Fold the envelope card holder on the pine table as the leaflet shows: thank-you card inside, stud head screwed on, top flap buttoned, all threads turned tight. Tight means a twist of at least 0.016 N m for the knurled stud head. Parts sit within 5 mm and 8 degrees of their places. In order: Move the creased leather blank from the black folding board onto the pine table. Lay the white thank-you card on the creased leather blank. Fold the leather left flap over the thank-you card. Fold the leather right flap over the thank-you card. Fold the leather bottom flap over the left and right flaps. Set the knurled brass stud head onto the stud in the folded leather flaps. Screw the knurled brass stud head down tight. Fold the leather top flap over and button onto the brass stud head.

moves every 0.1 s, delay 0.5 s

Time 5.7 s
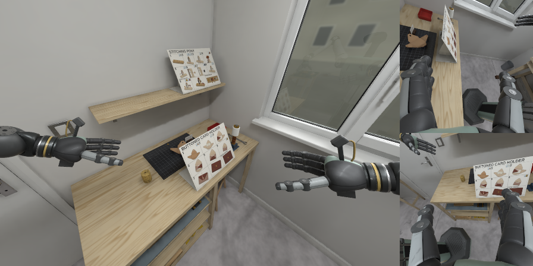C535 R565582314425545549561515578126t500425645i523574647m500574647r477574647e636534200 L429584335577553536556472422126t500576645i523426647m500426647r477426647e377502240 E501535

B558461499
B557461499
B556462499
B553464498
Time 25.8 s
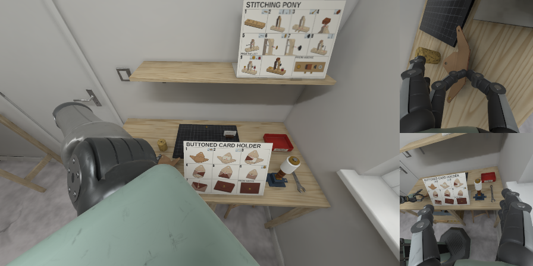C548 R608577240485545588598516509126t500425645i523574647m500574647r477574647e577530112 L448674336524571566535557426000t500508644i523418644m500494646r477418644e400575331 E548547

L479507506500479500500e490510478
L479508507500479500500e493511481
L479508508500480500500
L479507509500481501500
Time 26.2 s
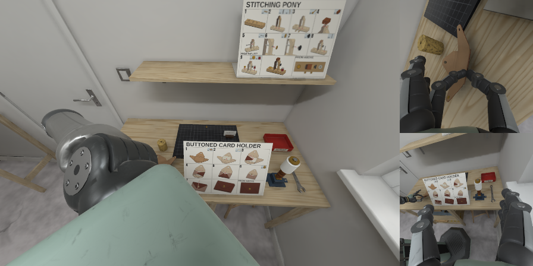C548 R608577240485545588598516509126t500425645i523574647m500574647r477574647e576530112 L444675336515571569545557432000t500508644i523418644m500494646r477418644e396576325 E548547

L481505509500482501500m500519490
L481504508500484500500
L482503509500485500500
L485503508500487500500
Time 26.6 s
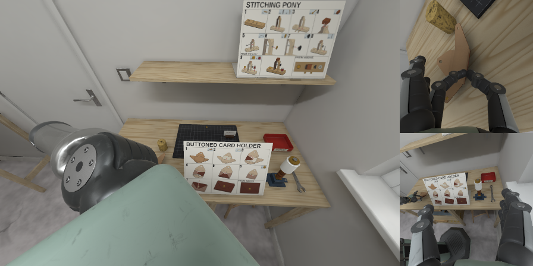C548 R608577240485545588598515509126t500425645i523574647m500574647r477574647e577530112 L434679339493571570564557449000t500508644i523418644m500494646r477418644e391580316 E548547

L488502507500490500500e507493514
L489501506500491500500e508487521
L489501506500491500500e510481526
L488501506500491500500e514473532
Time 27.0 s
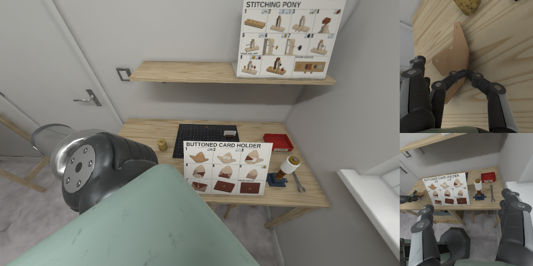C548 R608577240485545588598515509126t500425645i523574647m500574647r477574647e577530112 L425681343475571566575557467000t500508644i523418644m500494646r477418644e392582315 E548547

L489499505501492501500e517472533
L494499501e511484519
hold
hold
